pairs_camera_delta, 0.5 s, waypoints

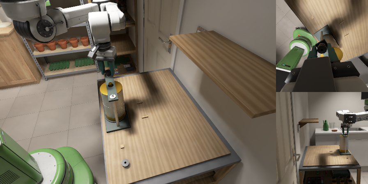R -145 -99 716, 2 74 68, 99 9 -12, 37. Base. Camera 658, -2 -74 -67

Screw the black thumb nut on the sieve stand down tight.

position x=-1 y=+0 z=+1 rotation rx=+0.2 ry=+8.1 rz=+7.5 grip=-37 | base forward=+0 left=+0 turn_left=+0.1
